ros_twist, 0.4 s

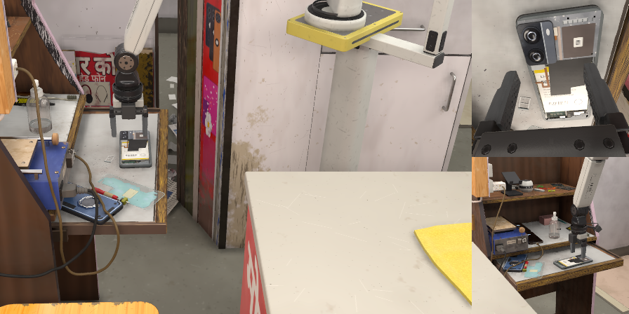R 440 -326 35, -1 -1 -100, -75 66 0, 62. Camera 1336 716 798, -67 -53 -52, -65 76 5

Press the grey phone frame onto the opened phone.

twist: {linear: {x: 0.028, y: 0.067, z: -0.027}, angular: {x: 0.01, y: -0.02, z: 0.00}}
gripper: {position: 0.062}
